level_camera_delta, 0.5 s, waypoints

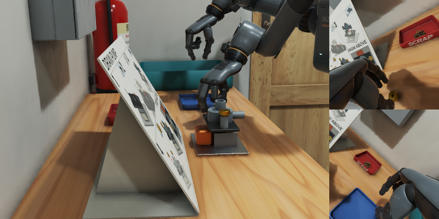R 111 170 1292, 1 100 0, -98 1 -19, 14, tips 17 26 124, 25 67 125, 6 44 75, -13 40 66. L 132 284 1050, -1 100 0, 83 1 55, 37, tips 17 -20 124, 26 -74 124, 6 -74 124, -13 -40 67. Camera 341, 0 27 96, 100 2 0

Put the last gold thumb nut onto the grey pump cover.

R500500500500500500501t500500500i500500500m500500499r500500500 L500530499500500500494t500495499i500503500m500504500r500500500
